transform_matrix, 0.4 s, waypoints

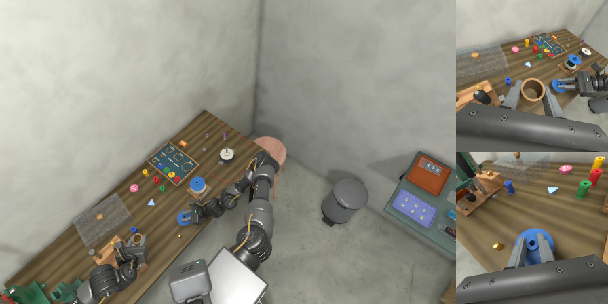R 466 -227 42, 62 51 -60, 64 -77 0, 24. L 484 -11 223, 57 -57 -59, -71 -70 0, 40. Base. Camera -31 -46 1392, 36 -39 -85, -77 -64 -3
right matrix: 0.456 0.642 0.616 0.466 0.384 -0.767 0.514 -0.227 0.803 0.002 -0.596 0.042; gripper: 0.024
left matrix: 0.419 -0.710 0.566 0.484 -0.419 -0.704 -0.573 -0.011 0.805 0.003 -0.593 0.223; gripper: 0.040
base: 0.000 0.000 0.000

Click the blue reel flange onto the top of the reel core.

right matrix: 0.413 0.719 0.559 0.448 0.429 -0.695 0.576 -0.186 0.803 0.002 -0.596 0.097; gripper: 0.021
left matrix: 0.419 -0.710 0.566 0.484 -0.419 -0.704 -0.573 -0.011 0.805 0.003 -0.593 0.224; gripper: 0.039
